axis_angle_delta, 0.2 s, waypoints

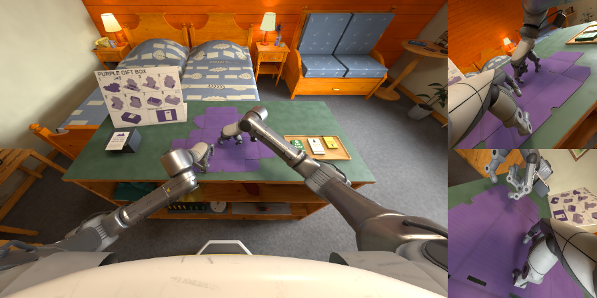R 645 -32 15, 15 -1 -99, 7 100 0, 42, tips 12 11 130, 16 92 131, 7 47 80, -10 44 71. L 516 58 51, 11 -23 -97, -95 27 -17, 24, tips 15 -23 122, 17 -79 123, 7 -47 80, -11 -43 71. Base. Head 0 52. Camera 140 -4 630, 61 0 -79, 0 -100 0

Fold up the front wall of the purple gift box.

right position: -0.1 0.0 -1.8; rotation: -0.95 0.31 0.00 2.9; gripper: 4.9; thumb: 0.0 0.0 0.1; index: 0.2 1.3 0.2; middle: 0.0 0.0 0.0; ring: 0.0 -0.1 0.0
left position: -2.1 -2.0 -1.6; rotation: -0.06 0.15 0.99 7.1; gripper: 2.3; thumb: 0.1 0.0 0.0; index: 0.0 0.0 0.0; middle: 0.1 0.0 0.0; ring: 0.0 0.0 0.0
